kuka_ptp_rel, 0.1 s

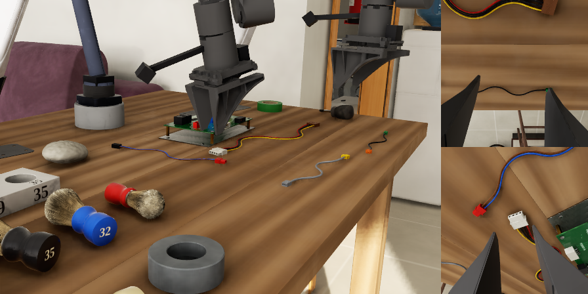R joints 49 23 92 53 84 -27, 312 -9 52, 7 23 -97, -97 23 -1, 40. L joints 1 26 76 80 90 0, 398 294 110, -2 -1 -100, 2 100 -1, 75. Camera 858 -631 239, -62 74 -26, 76 65 3

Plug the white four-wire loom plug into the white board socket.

R: PTP_REL {A1 0.64, A2 0.07, A3 0.84, A4 -1.33, A5 -0.48, A6 -2.51}
